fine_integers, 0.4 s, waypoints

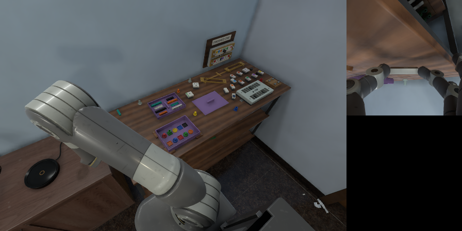R 583 91 34, 51 -51 -69, 71 71 0, 51, tips 0 -38 176, 30 95 177, 0 36 178, -30 97 176. Base. Camera 4 115 842, 54 -36 -76, -55 -83 0
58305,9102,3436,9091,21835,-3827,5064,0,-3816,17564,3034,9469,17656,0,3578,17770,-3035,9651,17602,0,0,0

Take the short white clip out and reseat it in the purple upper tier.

58378,8957,2401,9433,22599,-3461,3582,0,-2875,17402,3034,9461,17662,0,2199,17490,-3034,9690,17581,3,0,-3
